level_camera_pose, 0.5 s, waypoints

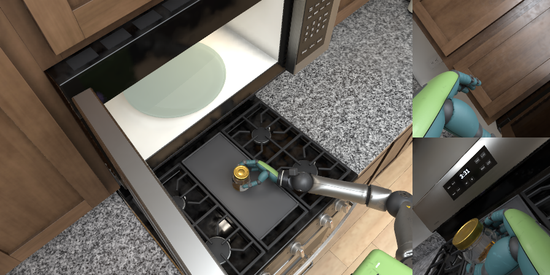R 21 1231 629, -93 16 -33, -34 -11 93, 61, tips 15 11 124, 21 86 126, 4 88 125, -13 85 122, -28 88 109. L -222 784 77, 0 -17 99, 99 15 2, 96, tips 15 12 123, 21 -106 124, 4 -106 125, -13 -107 122, -28 -104 102. Camera 1328, -8 83 55, 100 9 0
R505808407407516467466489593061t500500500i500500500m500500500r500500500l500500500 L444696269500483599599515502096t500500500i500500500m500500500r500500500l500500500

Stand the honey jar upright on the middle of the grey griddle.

R505810407407516467466489593047t501502500i500499500m500499500r500499500 L445696269
